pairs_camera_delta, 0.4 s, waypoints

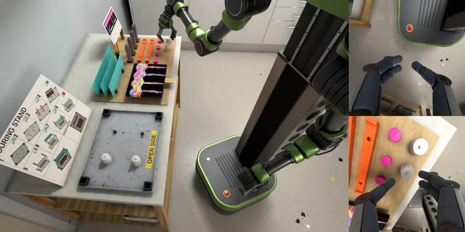R -46 -499 1405, 6 56 83, 90 -38 20, 49, tips 0 -33 145, 12 32 147, -12 33 147. L 378 384 1120, -2 59 81, 93 -29 24, 20, tips 0 19 145, 12 -18 146, -12 -18 146. Base. Camera 1748, -2 -58 -82

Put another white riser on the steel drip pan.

R: position x=+1 y=+17 z=+24 rotation rx=+0.1 ry=+0.0 rz=-0.1 grip=-1 thumb thumb_x=+0 thumb_y=+2 thumb_z=+0 index index_x=+0 index_y=-2 index_z=+0 middle middle_x=+0 middle_y=-3 middle_z=+0 | L: position x=+0 y=+0 z=+0 rotation rx=+0.0 ry=+0.0 rz=+0.0 grip=+1 thumb thumb_x=+0 thumb_y=+0 thumb_z=+1 index index_x=+0 index_y=+0 index_z=+1 middle middle_x=+0 middle_y=+0 middle_z=+1 | base forward=+0 left=+0 turn_left=+0.0
